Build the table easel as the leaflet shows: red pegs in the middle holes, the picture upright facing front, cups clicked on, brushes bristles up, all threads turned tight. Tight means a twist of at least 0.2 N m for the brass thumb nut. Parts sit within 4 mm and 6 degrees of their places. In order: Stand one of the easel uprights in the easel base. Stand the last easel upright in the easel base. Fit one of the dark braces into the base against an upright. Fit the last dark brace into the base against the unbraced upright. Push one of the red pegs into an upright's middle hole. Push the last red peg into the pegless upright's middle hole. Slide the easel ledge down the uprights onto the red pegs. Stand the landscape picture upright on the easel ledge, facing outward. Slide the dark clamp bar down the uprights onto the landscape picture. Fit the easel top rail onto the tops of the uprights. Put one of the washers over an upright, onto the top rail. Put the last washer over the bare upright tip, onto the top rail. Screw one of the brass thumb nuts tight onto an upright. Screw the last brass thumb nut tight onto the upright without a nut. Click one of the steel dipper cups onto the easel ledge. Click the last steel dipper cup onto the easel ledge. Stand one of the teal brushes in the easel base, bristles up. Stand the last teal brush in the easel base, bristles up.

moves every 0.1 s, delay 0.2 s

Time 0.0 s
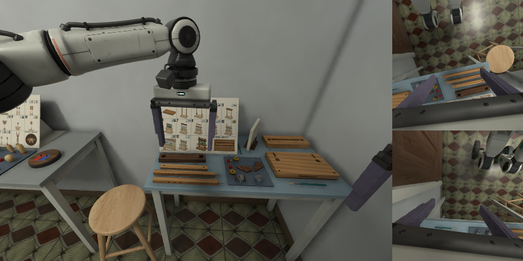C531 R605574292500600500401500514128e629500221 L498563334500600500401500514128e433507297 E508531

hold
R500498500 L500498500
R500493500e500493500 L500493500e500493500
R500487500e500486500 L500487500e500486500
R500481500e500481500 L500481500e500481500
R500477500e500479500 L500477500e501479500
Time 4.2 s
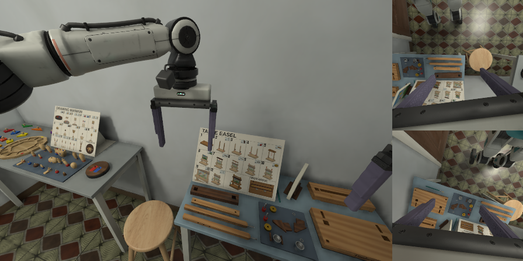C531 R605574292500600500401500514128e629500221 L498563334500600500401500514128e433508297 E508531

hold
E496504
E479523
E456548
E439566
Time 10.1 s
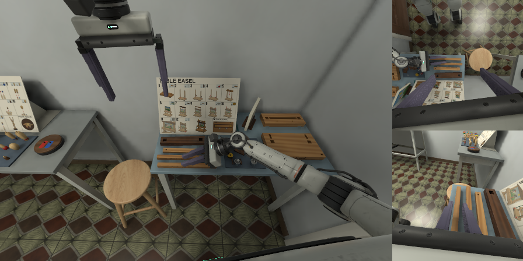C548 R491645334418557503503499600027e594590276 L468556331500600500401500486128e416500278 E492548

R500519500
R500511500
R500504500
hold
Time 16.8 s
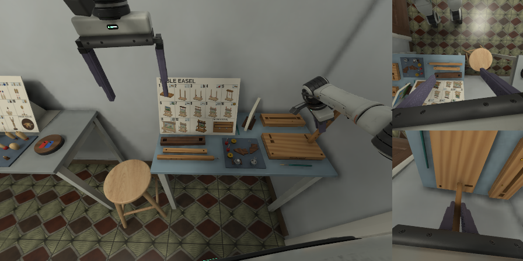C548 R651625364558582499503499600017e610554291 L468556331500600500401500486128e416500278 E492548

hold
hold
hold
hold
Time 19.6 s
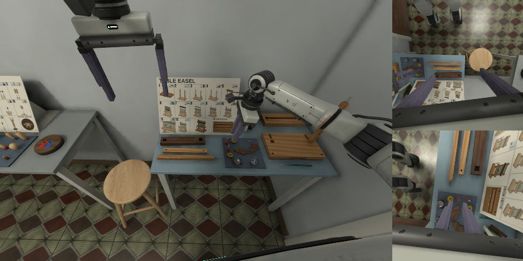C548 R544626353484599500503500600027e601563293 L468556331500600500401500486128e416500278 E492548

R447511494500500510500
R447511494501500510500
R447511493501500511500
R447511493500500511500
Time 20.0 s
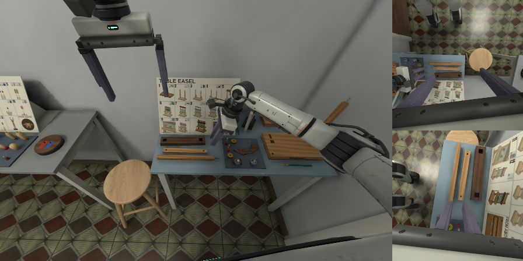C548 R520631350470595501502500600027e592570294 L468556331500600500401500486128e416500278 E492548

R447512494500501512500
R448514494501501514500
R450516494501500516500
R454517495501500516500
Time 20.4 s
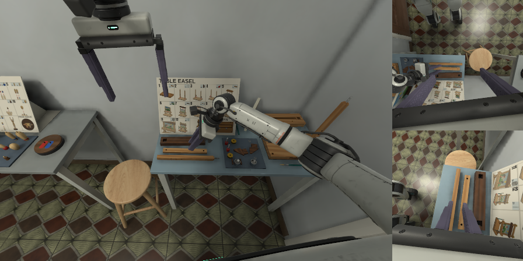C548 R496636347454589501503500600027e581576294 L468556331500600500401500486128e416500278 E492548

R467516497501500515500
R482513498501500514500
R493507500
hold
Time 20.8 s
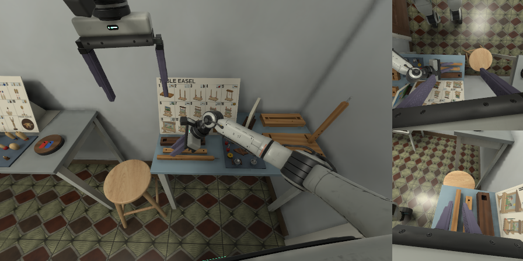C548 R477643345435576501503500600027e572584290 L468556331500600500401500486128e416500278 E492548

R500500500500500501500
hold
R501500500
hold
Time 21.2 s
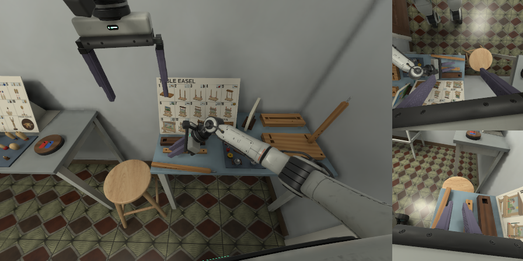C548 R475645345429571502503500600027e571586288 L468556331500600500401500486128e416500278 E492548

hold
R496493489501503505500
R492487478501506509500
R491497473501507511500
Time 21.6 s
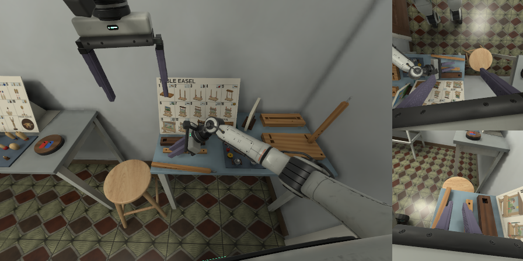C548 R475644345428570503503500600027e572586288 L468556331500600500401500486128e416500278 E492548

R491508476501506511500e511524469
R494509486500504507500e504516479
R498503495
hold
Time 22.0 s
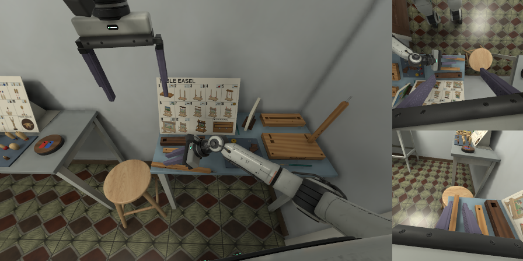C548 R471644334420558511513500599027e580594277 L468556331500600500401500486128e416500278 E492548

hold
hold
hold
R499511500
R499521501
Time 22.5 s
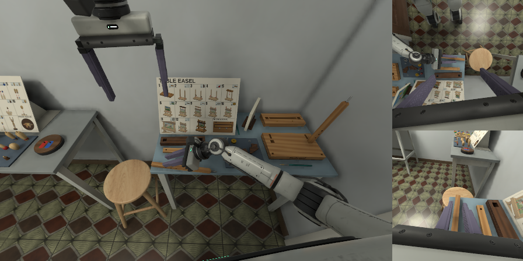C548 R471644333419557511514500599027e580596275 L468556331500600500401500486128e416500278 E492548

R500523500
R500520500
R500512500
hold
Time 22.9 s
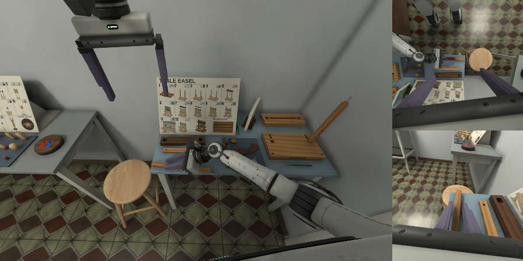C548 R471653334419557511513500599027e577597274 L468556331500600500401500486128e416500278 E492548

hold
R500500500500500500473
R500500500
hold
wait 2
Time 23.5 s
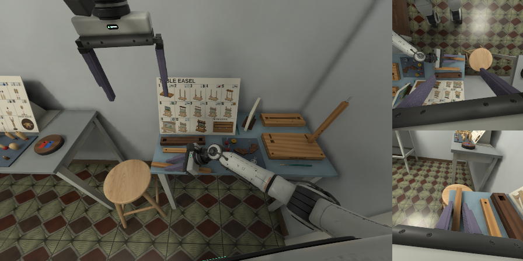C548 R471655334419557511513500599027e576597273 L468556331500600500401500486128e416500278 E492548

hold
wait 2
R500487500
R501474500500500499500
R506471501500499493500
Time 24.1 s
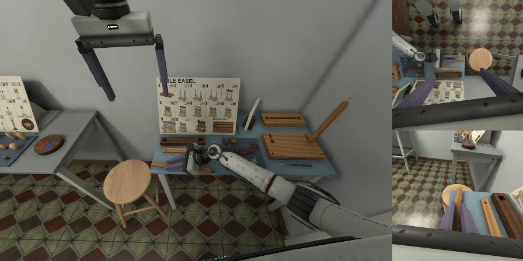C548 R471655334419557511513500599018e576597273 L468556331500600500401500486128e416500278 E492548

R514475502499499487500
R524475506498499483500
R534475508498499481500
R543475510498499482500
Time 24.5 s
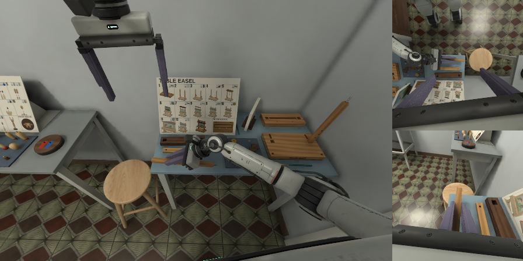C548 R474643334425566511513499599018e582592279 L468556331500600500401500486128e416500278 E492548

R548476511498498483500
R550477512498498484500e514477514
R552479513499499485500
R553482513499499485500 L500500500
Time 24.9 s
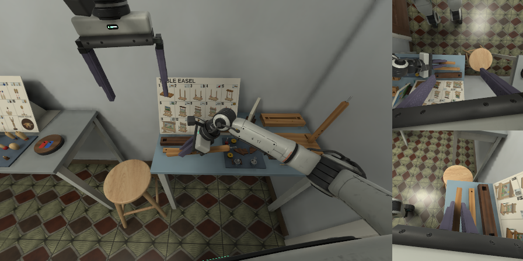C548 R492632338445583508511498599018e589581288 L468556331500600500401500486128e416500278 E492548

R554483513498499486500
R555486513498499486500
R555488513498499486500
R555490514498499486500
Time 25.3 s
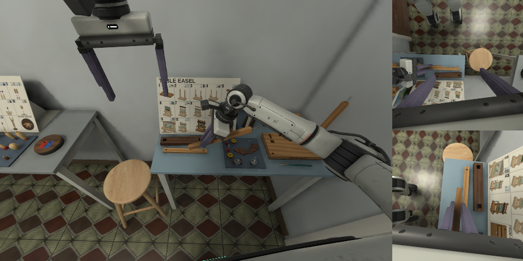C548 R512624343463593507510497599018e596571292 L468556331500600500401500486128e416500278 E492548

R556491514499499486500
R556493514499499486500
R557495514499499486500
R557497514499499486500
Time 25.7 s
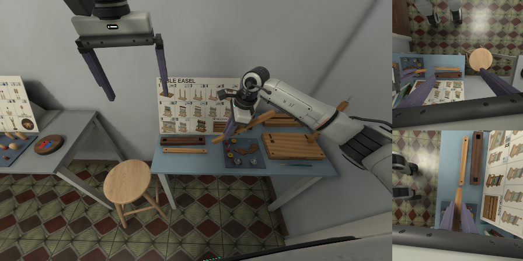C548 R540619350485599504508497600018e601563293 L468556331500600500401500486128e416500278 E492548

R557499514499499485500
R557502514499500484500
R556504514499500483500
R555507514499499482500
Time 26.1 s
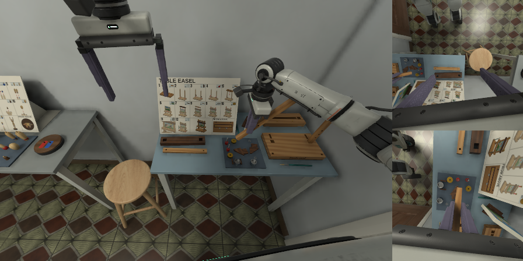C548 R566617356507600502506498600018e605557294 L468556331500600500401500486128e416500278 E492548

R553510513499499482500
R546512512500499481500
R538514510500498481500
R525514507499498483500
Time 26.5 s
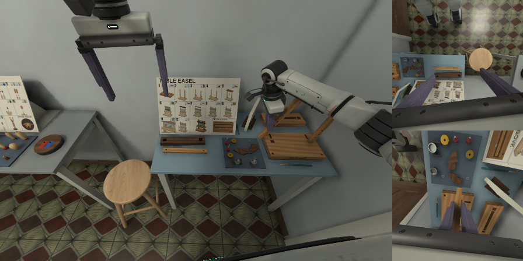C548 R588620361529596499505499600018e603554296 L468556331500600500401500486128e416500278 E492548

R515512504499499486500
R506507502500499491500
hold
hold
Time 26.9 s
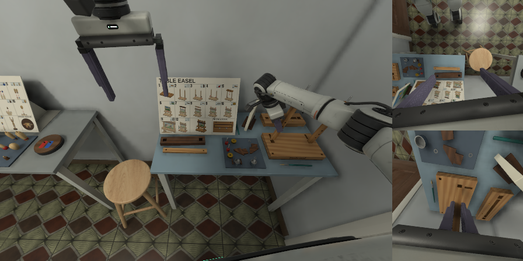C548 R604626365555583498503500600018e596556299 L468556331500600500401500486128e416500278 E492548

hold
R499507500
R500513499500500499500
R500512499
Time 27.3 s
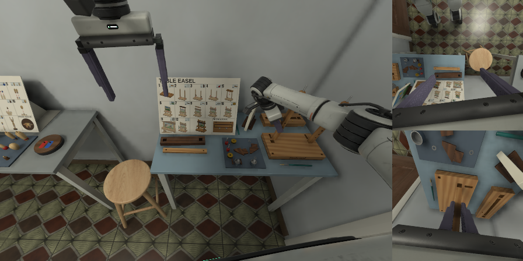C548 R604627365557582499503500600018e595556299 L468556331500600500401500486128e416500278 E492548

R500509500
R500507500
R500506500
R500504500
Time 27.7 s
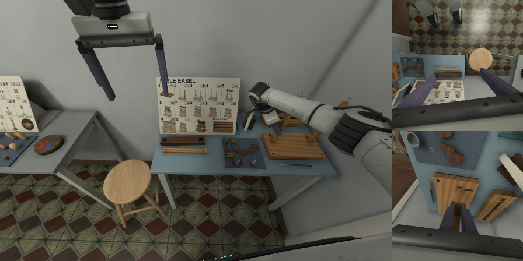C548 R604632365558581499503500600018e593558299 L468556331500600500401500486128e416500278 E492548

hold
hold
R499505500
R500510500
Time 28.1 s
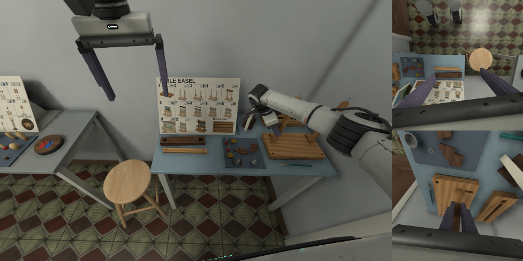C548 R604633365558581499503500600018e593559299 L468556331500600500401500486128e416500278 E492548

R500512500
R500510500500500500512
R500506500
hold
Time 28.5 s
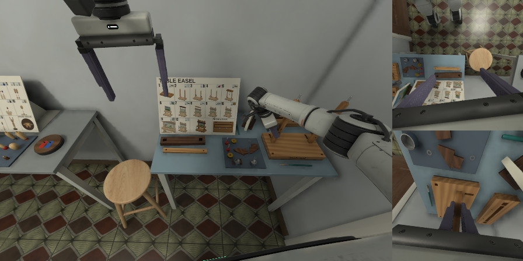C548 R604637365558581499503500600018e591561299 L468556331500600500401500486128e416500278 E492548

hold
hold
hold
hold
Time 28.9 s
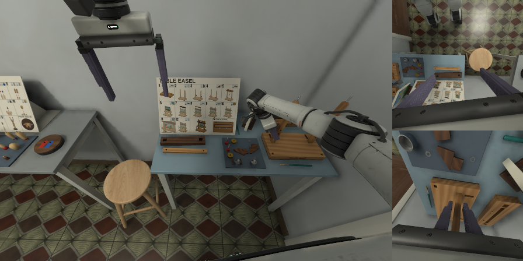C548 R604639365558581498503500600030e590561299 L468556331500600500401500486128e416500278 E492548

hold
hold
hold
hold
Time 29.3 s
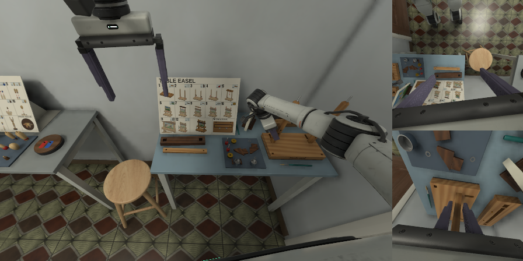C548 R604639365558581499503500600030e591561299 L468556331500600500401500486128e416500278 E492548

R498498500
R492490500
R486481500
R484478501500500501500
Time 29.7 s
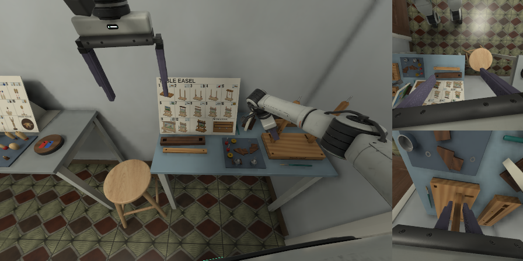C548 R604638365558581499502500600030e591561299 L468556331500600500401500486128e416500278 E492548

R483480500500499504503e504495500
R480488498499496509500
R477497495498494514508
R473507492498494516500
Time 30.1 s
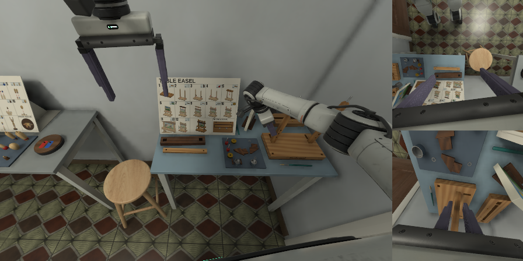C548 R597630365556583499501500600030e592559299 L468556331500600500401500486128e416500278 E492548

R470514488498494516500
R468519485498494516500
R468521484498494516500
R470522484498494516500
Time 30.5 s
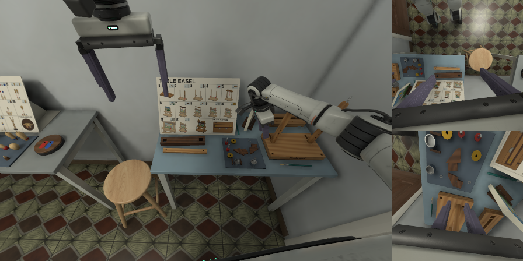C548 R585632362536593502492501600038e599560296 L468556331500600500401500486128e416500278 E492548

R472522486498494516503
R480520489498495515500
R487517493499496513500
R494510496500497507500
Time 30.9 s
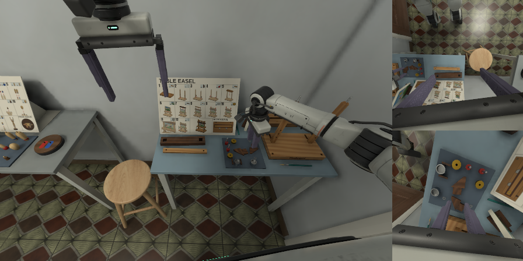C548 R571642355512599501482501598038e603564291 L468556331500600500401500486128e416500278 E492548

R498503499500499502500
hold
hold
hold
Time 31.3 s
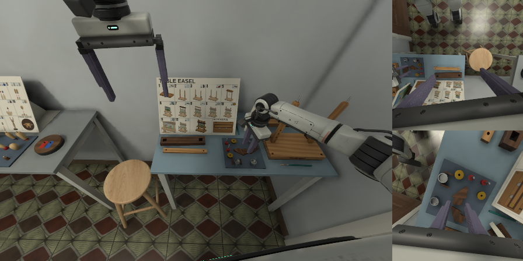C548 R568646353500600501478499597041e605567288 L468556331500600500401500486128e416500278 E492548

hold
R500510500
R500519500499500500500
R500521499
R500517499
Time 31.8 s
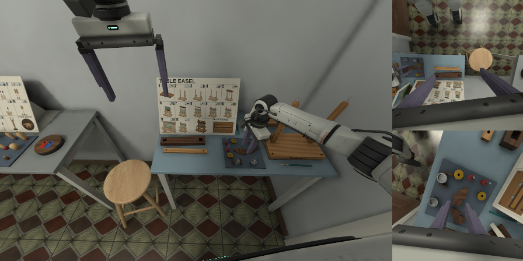C548 R568649353500600500478500598041e605567289 L468556331500600500401500486128e416500278 E492548

R500510500
R500503500
hold
R500500500500500500460
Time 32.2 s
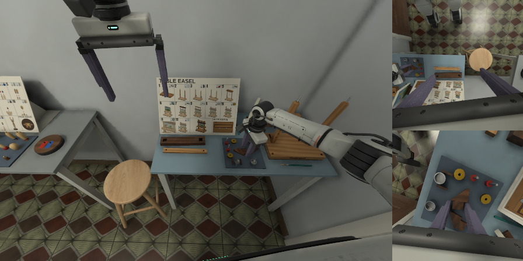C548 R568655353500600500478500597041e602570289 L468556331500600500401500486128e416500278 E492548

hold
hold
hold
hold
hold
